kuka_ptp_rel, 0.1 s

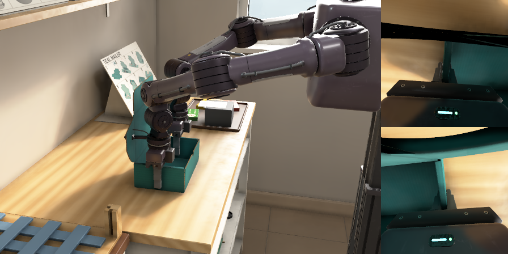R joints 80 16 -106 65 -68 -1 139, 544 -98 890, 1 0 -100, 2 -100 0, 10. L joints 79 22 -105 68 -68 -3 139, 541 132 883, 1 0 -100, 3 -100 0, 9. Torso joints 834. Base. Camera 183 1295 1534, 21 -91 -36, -97 -23 2

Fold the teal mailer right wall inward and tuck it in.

R: PTP_REL {A1 0.01, A2 -0.12, A3 -0.02, A4 -0.16, A5 -0.10, A6 0.19, A7 -0.17}
R: GRIP(7.1)
L: PTP_REL {A1 -0.02, A2 0.13, A3 0.06, A4 0.01, A5 0.05, A6 0.19, A7 -0.20}
L: GRIP(6.9)
